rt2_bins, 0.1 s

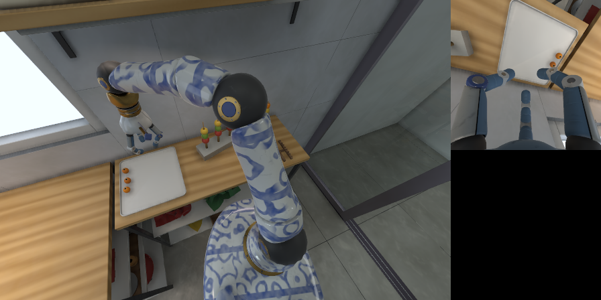R 406 393 224, -4 9 -100, -9 99 9, 44, tips 0 -30 146, 26 15 147, -26 15 147. Base. Camera 12 144 698, 58 -6 -81, -10 -99 0

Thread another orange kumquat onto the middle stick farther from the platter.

0 121 143 119 125 129 134 176 128 128 128 128 128 128 128 128 128 128 128 128
